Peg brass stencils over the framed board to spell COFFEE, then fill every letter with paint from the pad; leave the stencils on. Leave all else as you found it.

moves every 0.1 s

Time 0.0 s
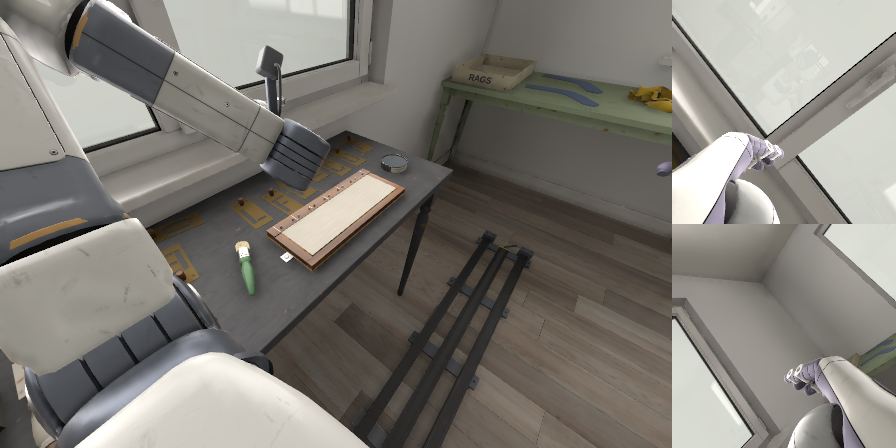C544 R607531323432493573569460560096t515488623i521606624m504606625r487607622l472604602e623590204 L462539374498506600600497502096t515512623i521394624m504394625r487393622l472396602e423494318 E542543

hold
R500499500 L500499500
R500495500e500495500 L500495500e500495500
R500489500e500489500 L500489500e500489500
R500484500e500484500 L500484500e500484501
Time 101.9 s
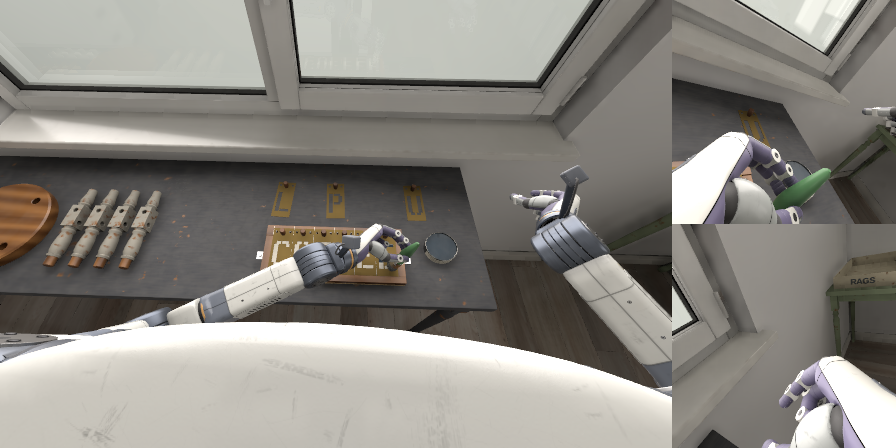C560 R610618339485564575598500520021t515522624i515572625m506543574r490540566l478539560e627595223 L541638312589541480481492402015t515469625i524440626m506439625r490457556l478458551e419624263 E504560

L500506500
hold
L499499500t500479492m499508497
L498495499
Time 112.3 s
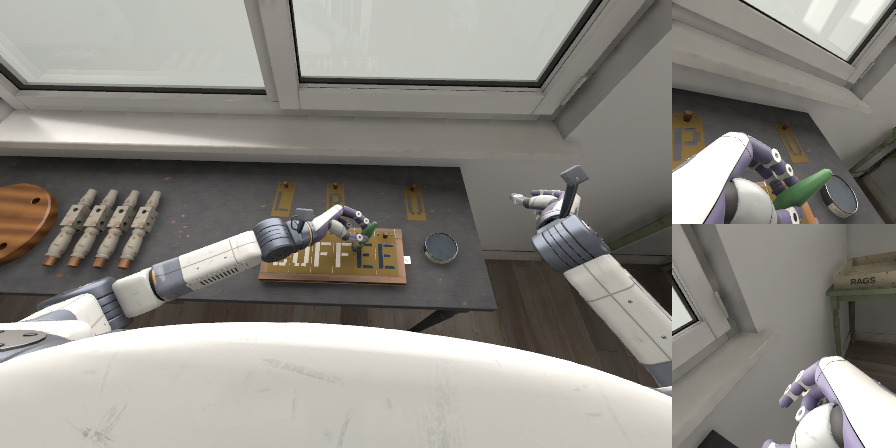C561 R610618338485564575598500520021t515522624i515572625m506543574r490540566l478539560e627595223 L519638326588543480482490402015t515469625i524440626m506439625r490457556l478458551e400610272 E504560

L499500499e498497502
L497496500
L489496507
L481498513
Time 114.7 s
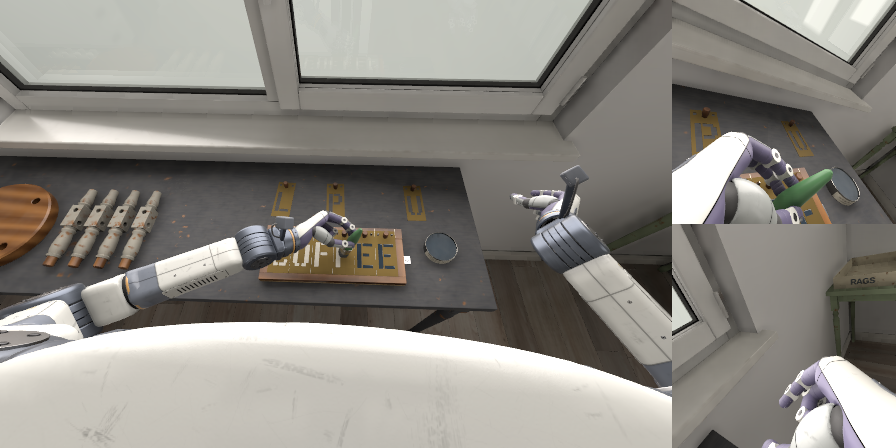C561 R610618338485564575598500520021t515522624i515572625m506543574r490540566l478539560e627595223 L510638321588543480482490402015t516469625i524440626m506439625r490457556l478458551e392606268 E504560

L499500500
L497496497
L489497488
L483499480
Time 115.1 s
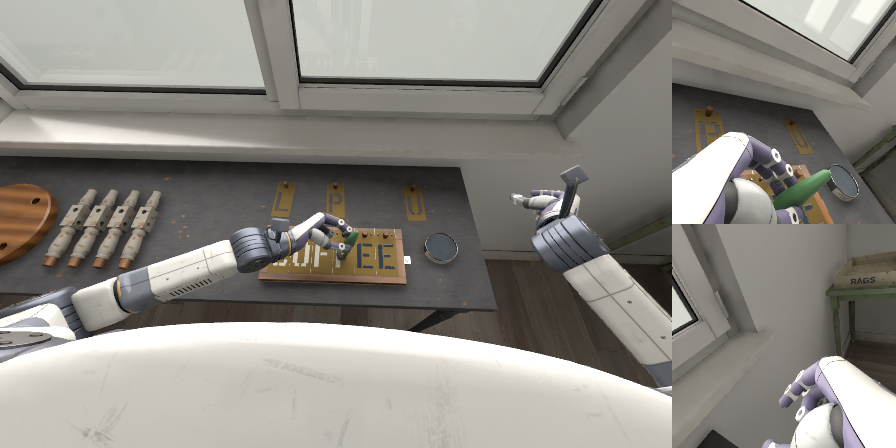C561 R610618338485564575598500520021t515522624i515572625m506543574r490540566l478539560e627595222 L507637318588544480482490402015t515469625i524440626m506439625r490457556l478458551e390605266 E504560

L486504483
L495507493
hold
L500504501
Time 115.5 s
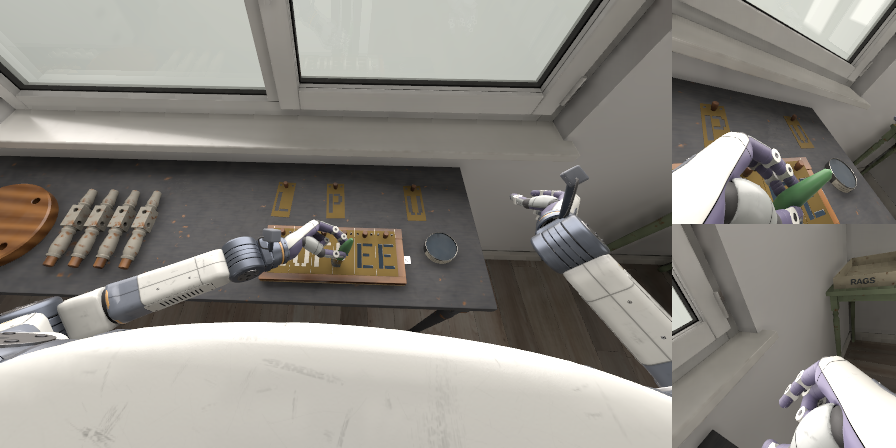C561 R610618338485564575598500520021t515522624i515572625m506543574r490540566l478539560e627595223 L505638315588543480482490402015t516469625i524440626m506439625r490457556l478458551e387604262 E504560

L499500501
L499496502
L499495512
L500498521
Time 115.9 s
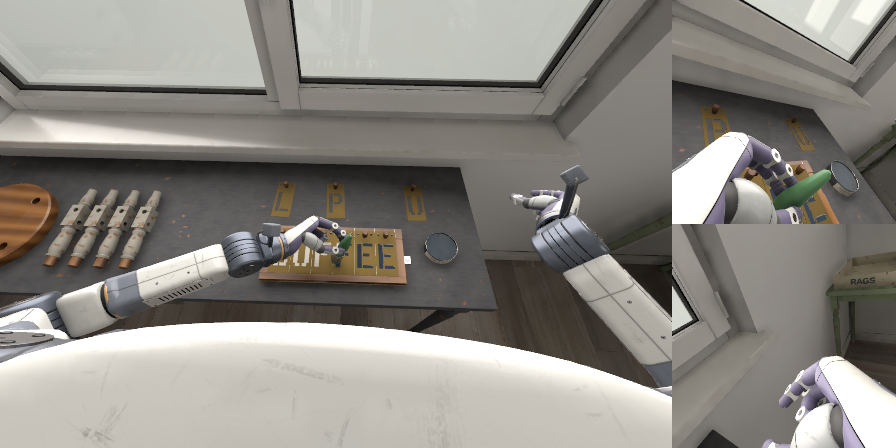C561 R610618338485564575598500520021t515522624i515572625m506543574r490540566l478539560e627595223 L505637318588543480482490402015t515469625i524440626m506439625r490457556l478458551e387603264 E504560

L500504517
L501508506
hold
hold
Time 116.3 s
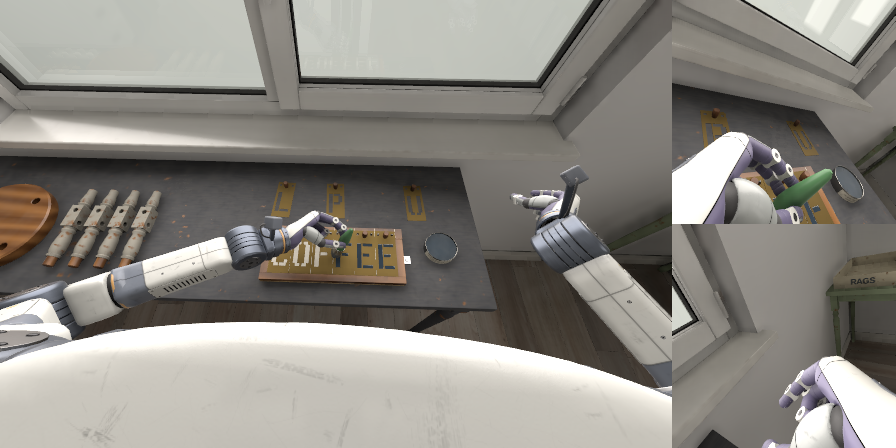C561 R610618339485564575598500520021t515522624i515572625m506543574r490540566l478539560e627595223 L505638321588543480482490402015t516469625i524440626m506439625r490457556l478458551e388602268 E504560

L498500499
L499496502
L500496512
L501498520
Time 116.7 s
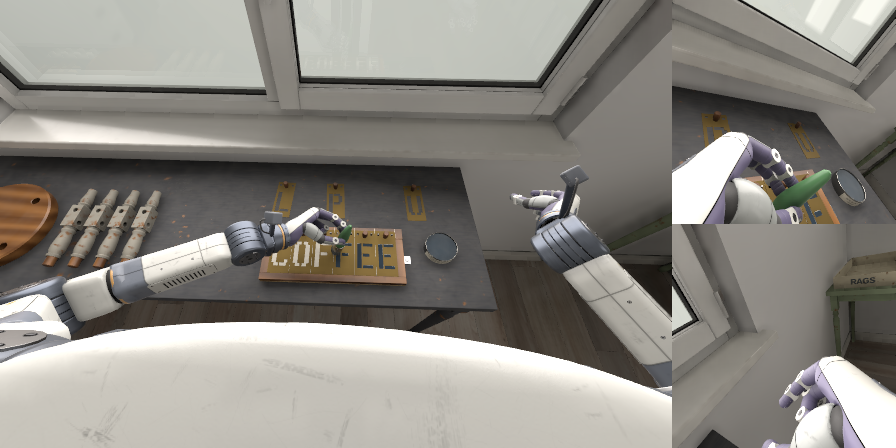C561 R610618338485564575598500520021t515522624i515572625m506543574r490540566l478539560e627595223 L505637324588543480482490402015t515469625i524440626m506439625r490457556l478458551e388601269 E504560

L500503516
L500507507
L500506500
hold
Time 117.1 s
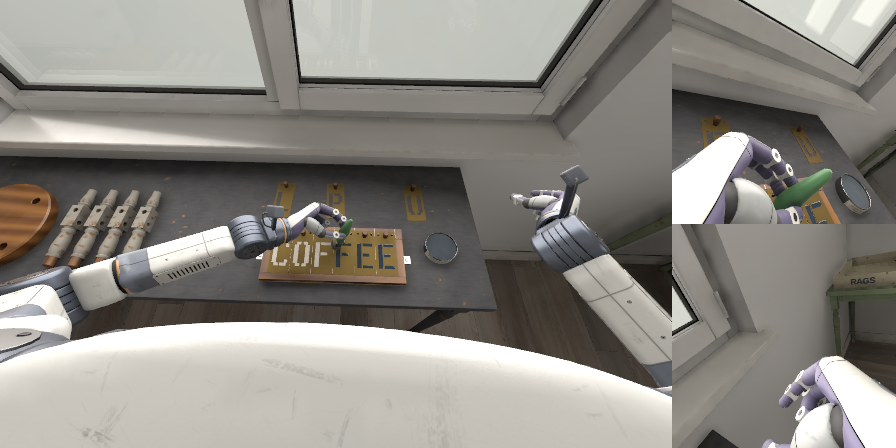C561 R610618338485564575598500520021t515522624i515572625m506543574r490540566l478539560e627595223 L505638327588543480482490402015t516469625i524440626m506439625r490457556l478458551e388600273 E504560

L499500499
L501495500
L512490500e507505503
L526487500
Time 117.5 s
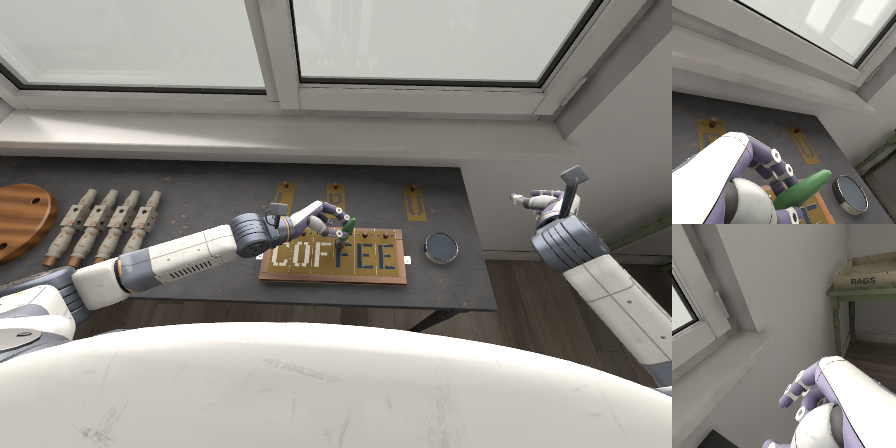C561 R610618338485564575598500520021t515522624i515572625m506543574r490540566l478539560e627595222 L509636327588543479482490402015t515469625i524440626m506439625r490457556l478458551e390601273 E504560

L538491501
L545496501
L547500501
L547500501
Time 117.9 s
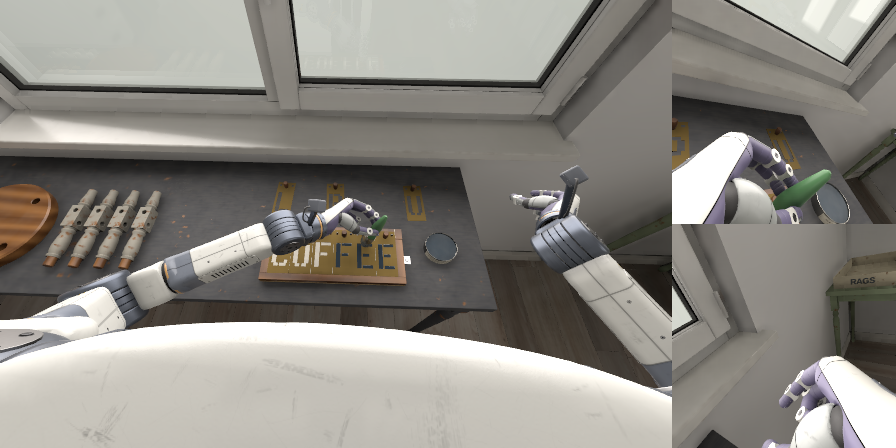C561 R610618338485564575598500520021t515522624i515572625m506543574r490540566l478539560e627595222 L527634328588543479482490402015t515469625i524440626m506439625r490457556l478458551e404612275 E504560

L547500500t503479493e545521507
L547500500e544517507
L548499500
L547500501
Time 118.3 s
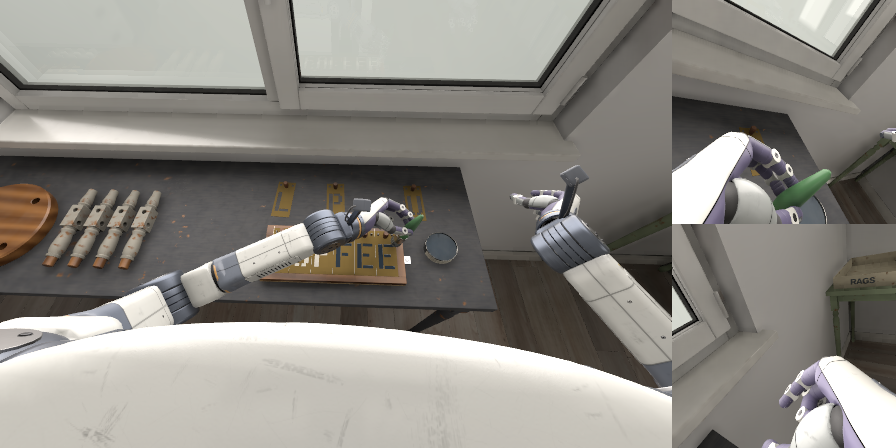C561 R610618338485564575598500520021t515522624i515572625m506543574r490540566l478539560e627595222 L548634328588543479482490402015t515469625i524440626m506439625r490457556l478458551e423619278 E504560

L547500501
L547500500
L547500500
L545501501e544499503
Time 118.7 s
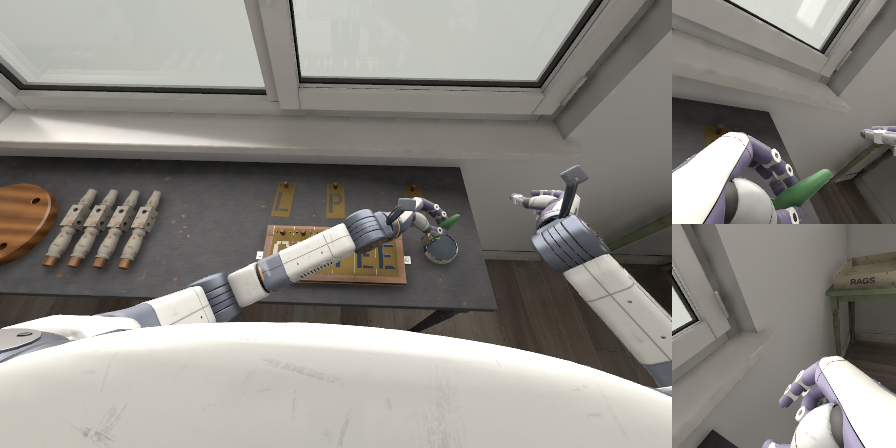C561 R610618338485564575598500520021t515522624i515572625m506543574r490540566l478539560e627595223 L567634328588543479482490402015t515469625i524440626m506439625r490457556l478458551e444622279 E504560

L539502501e537497503
L531503500e528496505
L517503500e515497504
L505501500
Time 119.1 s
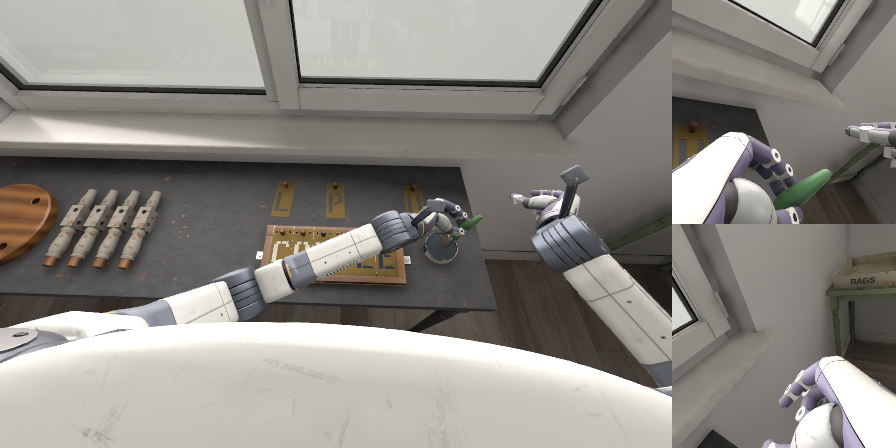C561 R610618338485564575598500520021t515522624i515572625m506543574r490540566l478539560e627595223 L578636328588543479482490402015t515469625i524440626m506439625r490457556l478458551e455621281 E504560

hold
hold
L498505500
L497509499499500500500
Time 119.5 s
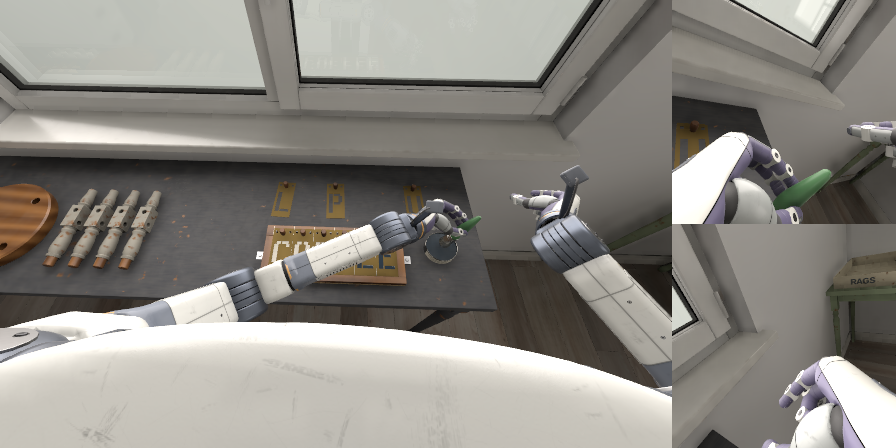C561 R610618338485564575598500520021t515522624i515572625m506543574r490540566l478539560e627595222 L578637328588543480482490402015t515469625i524440626m506439625r490457556l478458551e455621281 E504560

L497511499
L499509500
L500507500
L500505500
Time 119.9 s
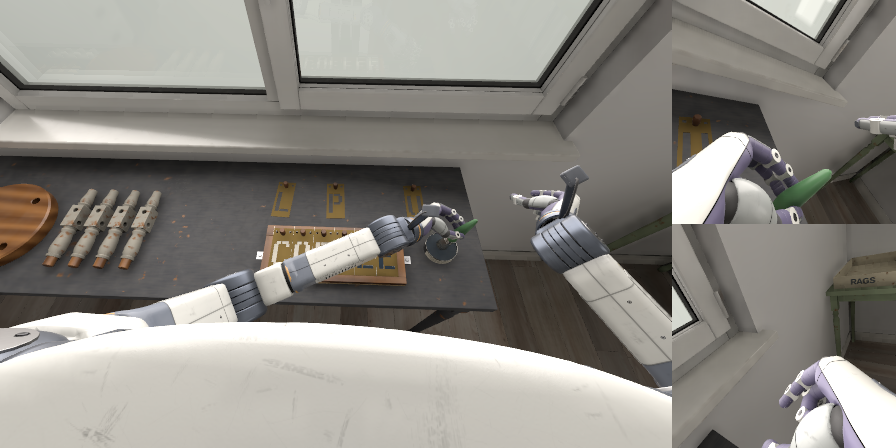C561 R610618338485564575598500520021t515522624i515572625m506543574r490540566l478539560e627595223 L578640328588543479482489402015t515469625i524440626m506439625r490457556l478458551e455621280 E504560

hold
hold
hold
L500494500
L498485500
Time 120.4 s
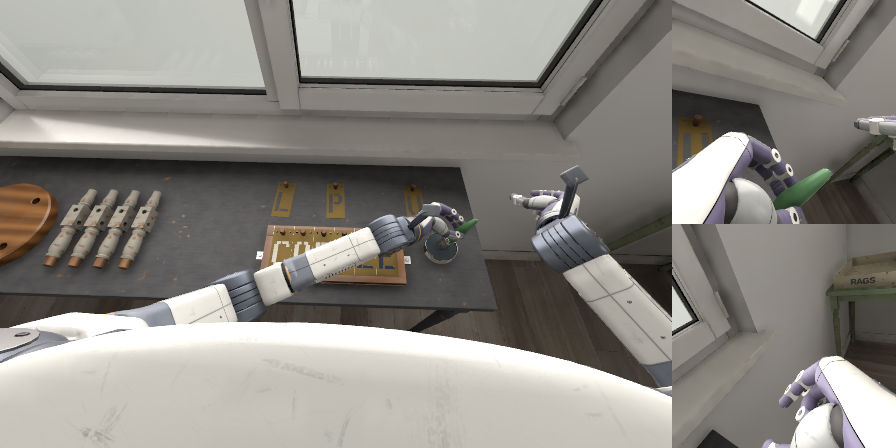C561 R610618338485564575598500520021t515522624i515572625m506543574r490540566l478539560e627595222 L577638328588543479482489402015t515469625i524440626m506439625r490457556l478458551e455621280 E504560

L485480501
L470485501e469499505
L457491501e457499504
L451496500e451497501
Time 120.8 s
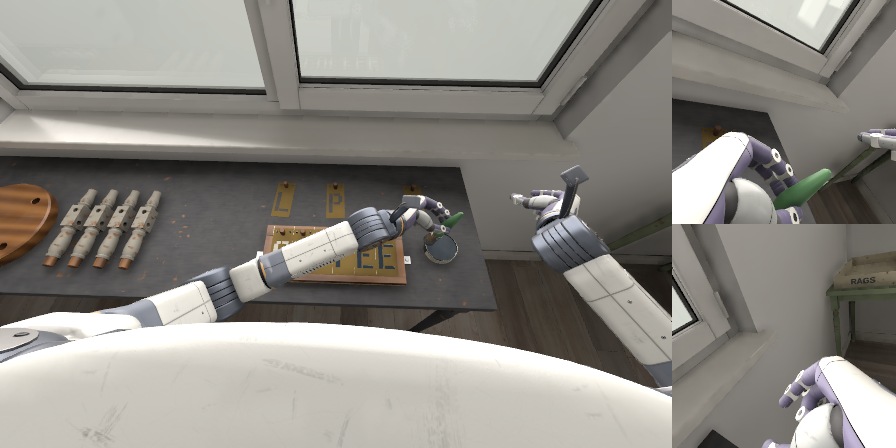C561 R610618338485564575598500520021t515522624i515572625m506543574r490540566l478539560e627595222 L564633329588543480483489402015t515469625i524440626m506439625r490457556l478458551e444621282 E504560

L449500501
L450500501
L449500501
L450500501
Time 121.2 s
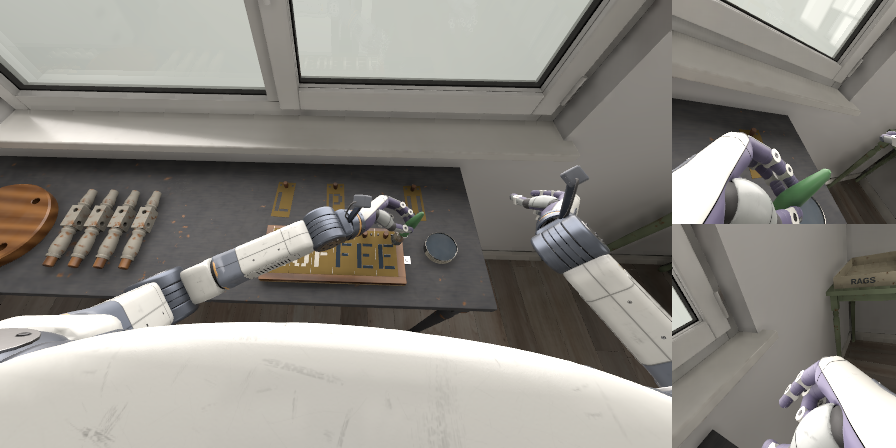C561 R610618338485564575598500520021t515522624i515572625m506543574r490540566l478539560e627595222 L542633329588543479483489402015t515469625i524440626m506439625r490457556l478458551e423618280 E504560

L449500501e449480498
L449501501t501479492m500508497
L450500501
L449500501
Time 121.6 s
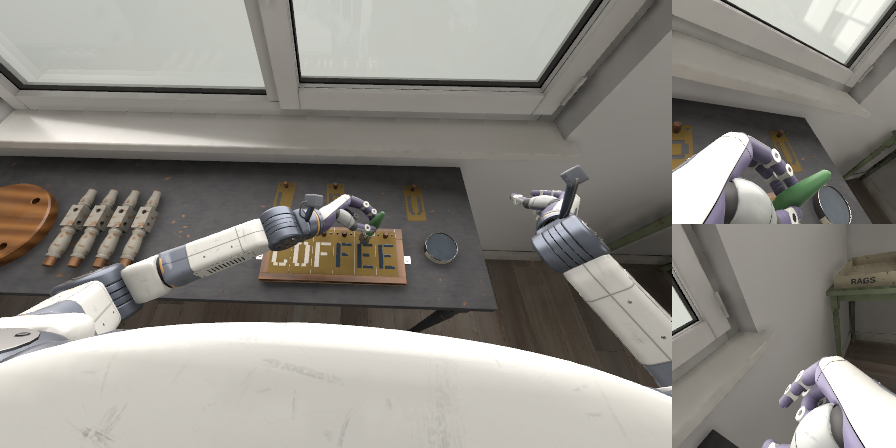C561 R610618338485564575598500520021t515522624i515572625m506543574r490540566l478539560e627595222 L521633329588543479483489402015t514469624i524440626m506438625r490457556l478458551e403609278 E504560

L449501501
L451503501
L459507501
L470511500
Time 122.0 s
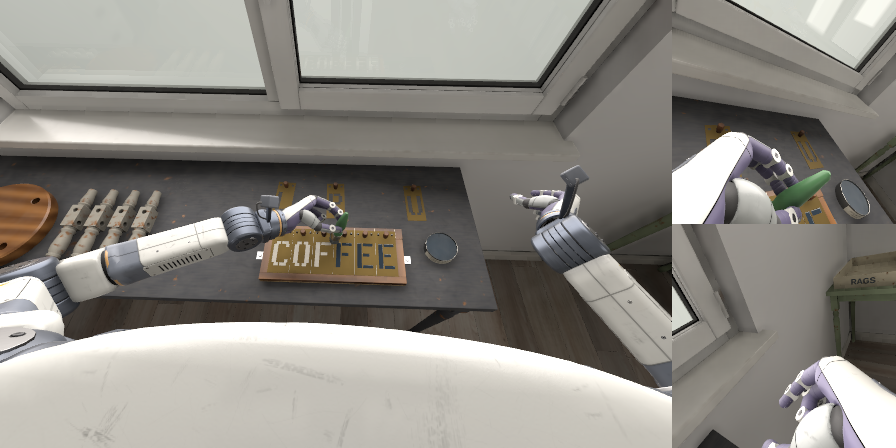C561 R610618338485564575598500520021t515522624i515572625m506543574r490540566l478539560e627595222 L502635329588543479482489402015t514468624i524440626m506438625r490457556l478458551e386596275 E504560

L483509500
hold
Lt503479493m499509496
hold
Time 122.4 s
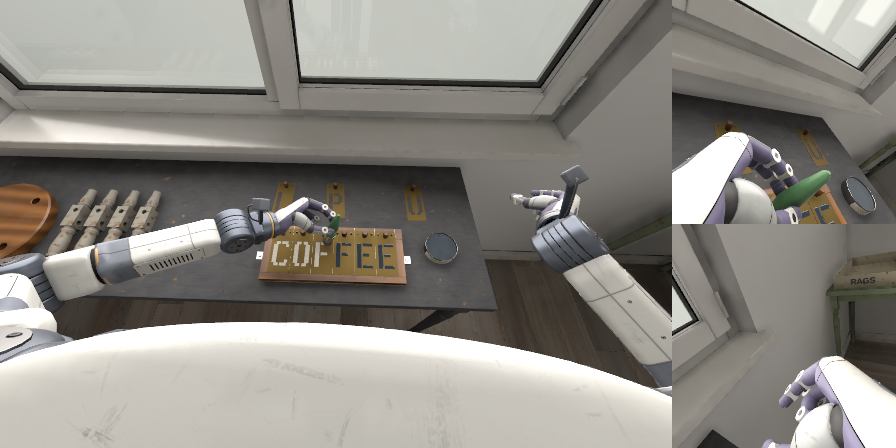C561 R610618338485564575598500520021t515522624i515572625m506543574r490540566l478539560e627595223 L499636329588543479482489402015t514468624i524440626m506438625r490457556l478458551e383592275 E504560

L500500500
hold
L500501500
L500502501500500501500
L501504501
